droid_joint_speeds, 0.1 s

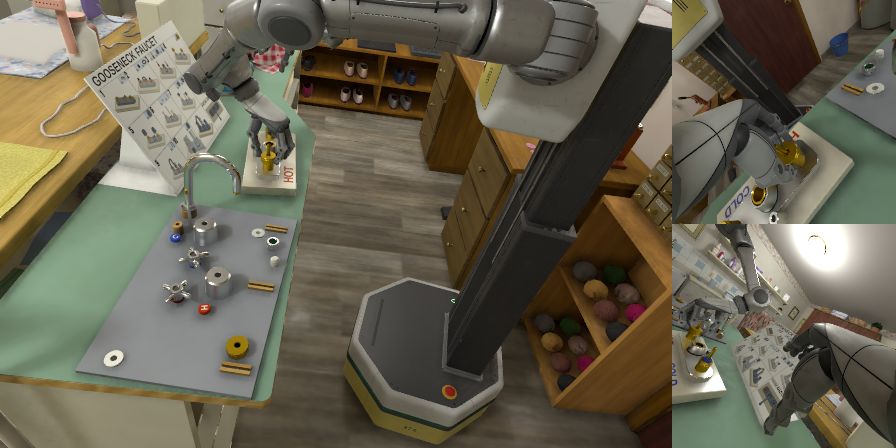R joints 58 66 -86 87 20 31 52, 699 -211 1031, 27 55 -79, 35 70 62, 104, tips 9 -10 133, 25 112 135, 6 113 135, -11 113 131. L joints 89 27 -125 58 -34 82 25, 580 111 922, 0 1 -100, 100 0 0, 34, tips 14 -24 134, 27 -74 136, 7 -75 135, -11 -47 60. Torso joints 817. Base. Camera 266 935 1479, 11 -75 -66, -96 -25 12

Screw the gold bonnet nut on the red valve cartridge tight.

[-0.01, 0.01, 0.00, -0.01, 0.00, 0.01, 0.00, 0.00, 0.000, 0.000, 0.000, 0.000, 0.000, 0.000, 0.000, 0.000, 0.000, 0.000, 0.000, 0.000, -0.16, 0.57, 0.22, 0.58, 0.48, -0.99, 1.36, 0.60, -0.005, 0.011, -0.001, 0.000, 0.000, 0.000, 0.000, 0.000, 0.000, 0.000, 0.000, 0.000, 0.000, 0.000, 0.000, 0.00]
